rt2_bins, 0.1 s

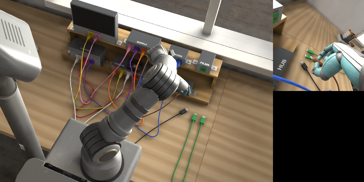R 472 -145 896, 10 -6 -99, -27 -96 3, 0, tips 15 29 90, 16 47 91, 5 38 53. Base. Camera -395 -268 2160, 53 19 -83, 39 -92 4

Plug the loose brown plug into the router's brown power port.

0 131 141 137 117 130 140 255 128 128 128 128 128 128 128 128 128 128 128 128
